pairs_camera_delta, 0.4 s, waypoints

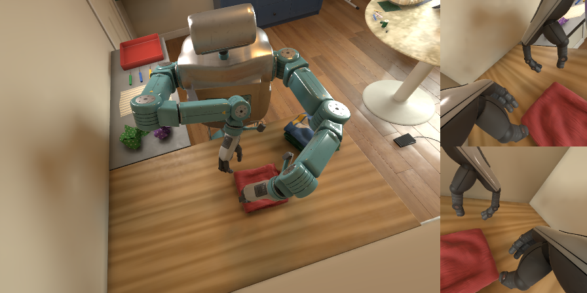R 54 67 790, 28 57 77, -66 70 -28, 38, tips 15 20 124, 21 74 125, 4 74 126. L 123 167 713, 17 41 90, 98 -18 -10, 38, tips 15 -20 125, 21 -73 125, 4 -73 125. Base. Camera 818, -12 -54 -83

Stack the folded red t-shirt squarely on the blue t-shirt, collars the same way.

R: position x=+15 y=+28 z=+22 rotation rx=+4.1 ry=+12.6 rz=+17.5 grip=+1 thumb thumb_x=+0 thumb_y=+0 thumb_z=+0 index index_x=+0 index_y=+0 index_z=+0 middle middle_x=+0 middle_y=+0 middle_z=+0 | L: position x=-28 y=+20 z=+34 rotation rx=+1.1 ry=+2.7 rz=+0.5 thumb thumb_x=+0 thumb_y=+0 thumb_z=+0 index index_x=+0 index_y=+0 index_z=+0 middle middle_x=+0 middle_y=+0 middle_z=+0
